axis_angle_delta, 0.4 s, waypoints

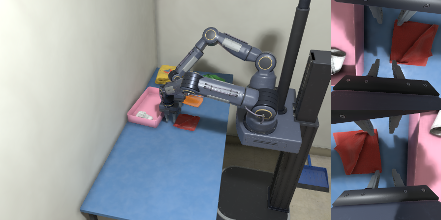R 549 -104 42, -6 9 -99, 99 -8 -6, 35. L 557 8 43, -6 -7 -100, -100 7 6, 35. Base. Camera 178 1335 1159, 24 -76 -60, -96 -27 -3

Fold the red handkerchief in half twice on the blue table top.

right position: -4.7 -1.2 6.3; rotation: -0.11 -0.99 0.02 3.7
left position: -4.4 1.9 6.3; rotation: -0.17 -0.99 -0.02 3.2
base: 0.0 0.0 0.0
